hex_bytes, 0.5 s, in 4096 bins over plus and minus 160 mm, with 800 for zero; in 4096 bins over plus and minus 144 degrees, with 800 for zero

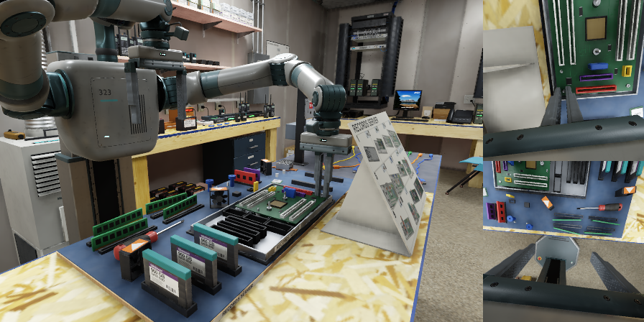R -209 70 745, 0 100 0, -63 0 -78, 128. L 229 282 765, 0 100 0, -85 0 53, 11. Camera 325, 0 24 97, 100 0 0

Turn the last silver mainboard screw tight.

80080080080080080000080580181C7FD8007D7E9A
